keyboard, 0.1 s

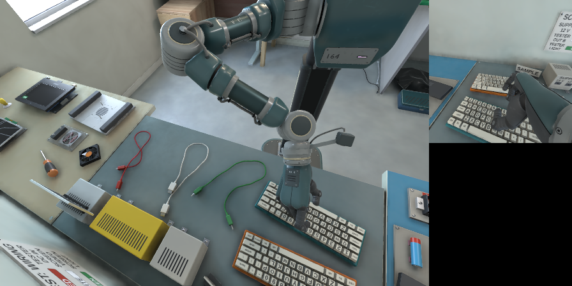R 178 519 142, 43 83 -36, -57 -6 -82, 29, tips 16 16 107, 16 78 108, 7 43 74, -10 40 66, -22 39 60. Base. Camera 629, -10 80 59, 99 12 0

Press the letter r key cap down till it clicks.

esc
